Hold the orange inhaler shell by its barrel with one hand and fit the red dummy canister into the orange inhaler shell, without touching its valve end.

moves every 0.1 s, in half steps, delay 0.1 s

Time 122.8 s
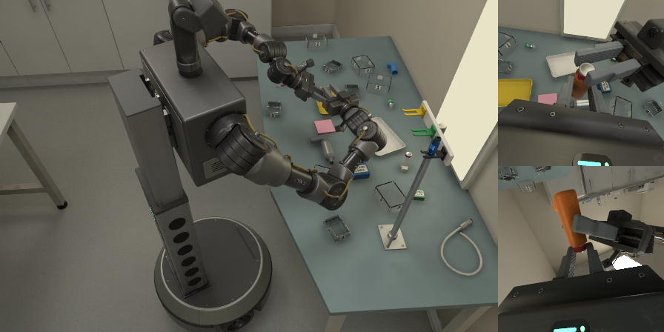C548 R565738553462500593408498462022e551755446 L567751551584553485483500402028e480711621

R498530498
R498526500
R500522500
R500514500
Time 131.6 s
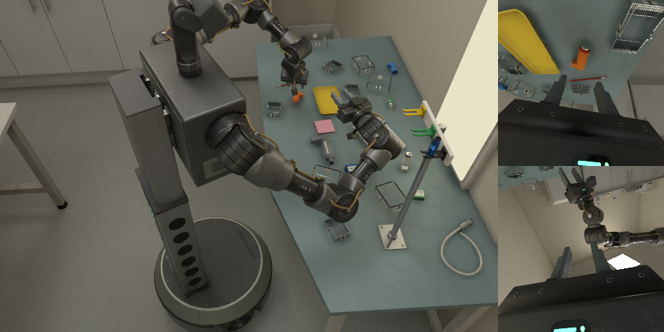C548 R571731537462501592408499462036e557751432 L544782612514586549404499529053e498685609

hold
hold
hold
hold
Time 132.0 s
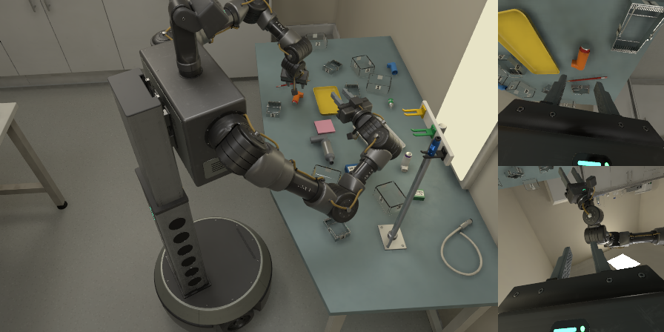C548 R571731537462501592408499462036e557751432 L544782612514586549404499529053e498685609

hold
hold
hold
hold
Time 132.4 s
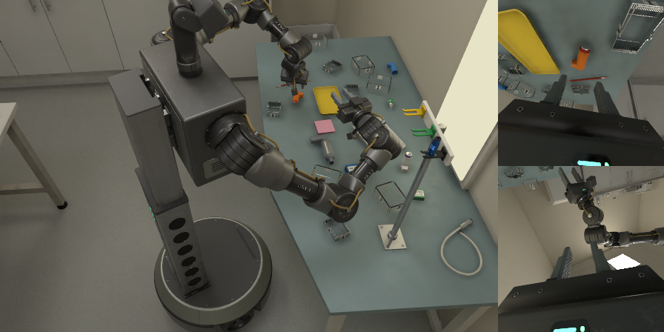C548 R571731537462501592408499462036e557751432 L544782612514586549404499529053e498685609

done
